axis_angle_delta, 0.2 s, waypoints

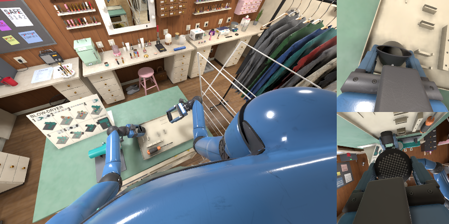R 482 -224 152, 8 90 -43, -100 7 -3, 80. L 529 10 30, 6 -71 -70, -100 -9 0, 67. Base. Camera 95 -30 860, 50 -23 -83, -42 -91 0

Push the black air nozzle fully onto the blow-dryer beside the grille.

right position: 0.0 0.0 0.0; gripper: 7.1
left position: 0.0 0.0 0.0; rotation: -0.55 -0.82 0.15 0.1; gripper: 5.5
base: 0.0 0.0 0.0
